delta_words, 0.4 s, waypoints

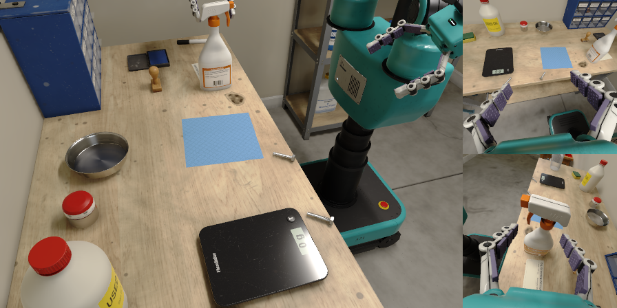R -48 395 1007, 21 57 -79, -97 0 -26, 90. L 300 350 607, -80 60 -2, -20 -23 95, 116. Camera 615, 0 69 72, 100 0 0

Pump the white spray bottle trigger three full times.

R right 9 down 16 near 34 tipaway 0 close 16 L right 0 tipaway 0
